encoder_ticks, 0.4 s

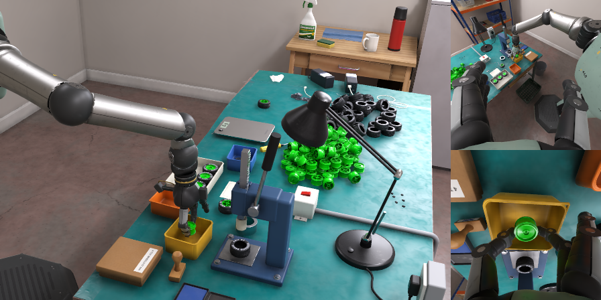R joints 78 69 -100 72 -66 -1 46, 505 -582 66, 6 -5 -100, 66 75 0, 30, tips 0 -24 145, 23 89 140, 0 23 147, -23 88 140. L joints 158 59 -131 119 -8 53 -162, 414 69 615, -3 -87 -49, -99 7 -7, 126, tips 0 76 145, 23 -74 147, 0 -74 147, -23 -74 147. Torso joints 747. Camera 14 -1710 987, 41 78 -48, 89 -45 4
2940,2835,915,2871,1300,2035,2567,30,0,-24,145,23,89,140,0,23,147,-23,88,140,3849,2723,563,3403,1952,2651,204,126,0,76,145,23,-74,147,0,-74,147,-23,-74,147,747

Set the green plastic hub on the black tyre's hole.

2984,2874,942,2917,1286,1964,2571,15,0,-19,144,23,85,142,0,15,145,-23,85,142,3849,2723,563,3403,1952,2651,204,126,0,76,145,23,-74,147,0,-74,147,-23,-74,147,747
